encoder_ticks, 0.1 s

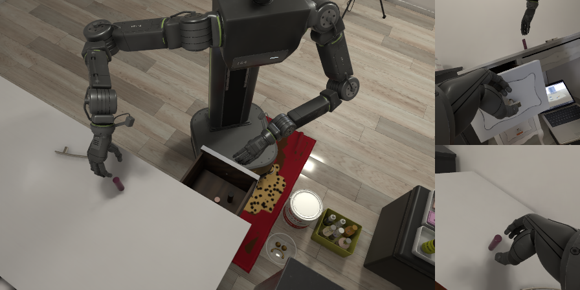R joints 115 115 -109 118 64 -64 53, 378 -529 300, 16 19 -97, 76 -65 0, 42, tips 13 13 105, 18 68 106, 3 67 106, -10 67 102, -24 69 92. L joints 25 30 -74 111 -156 18 -145, 332 -111 114, -7 -63 -77, -61 64 -47, 28, tips 13 -19 104, 18 -60 105, 3 -60 105, -10 -60 102, -23 -62 92. Torso joints 588. Camera 828 -358 1131, -47 15 -87, 24 97 4
3355,3360,811,3395,2776,1325,2650,42,13,13,105,18,68,106,3,67,106,-10,67,102,-24,69,92,2331,2394,1200,3306,273,2250,403,28,13,-19,104,18,-60,105,3,-60,105,-10,-60,102,-23,-62,92,588

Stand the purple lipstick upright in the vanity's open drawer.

3364,3329,769,3364,2760,1354,2666,37,13,14,105,18,67,106,3,66,106,-10,65,102,-24,67,92,2331,2394,1201,3308,273,2252,404,28,13,-19,104,18,-60,105,3,-59,105,-10,-60,102,-23,-62,92,587
